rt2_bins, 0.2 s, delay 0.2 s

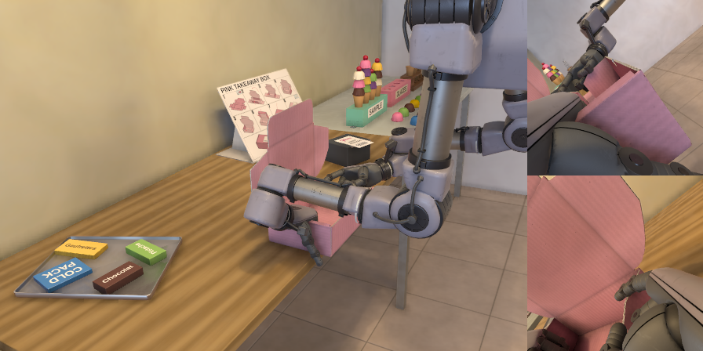R 353 -100 850, 0 98 -22, 100 -2 -9, 16, tips 24 44 94, 26 110 121, 5 41 64, -11 38 58, -27 36 54. L 356 93 785, -1 -29 -96, 6 96 -29, 27, tips 73 6 111, 20 -34 108, 5 -38 106, -10 -35 101, -27 -40 98. Base. Camera -138 1013 1387, 52 -77 -37, -84 -53 -6

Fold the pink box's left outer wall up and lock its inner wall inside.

0 128 128 128 128 128 128 212 128 128 128 128 128 128 128 128 128 128 128 128 128 128 128 128 128 135 128 128 128 186 128 128 128 128 127 128 128 128 128 128 128 128 128 128 128 128 128 128
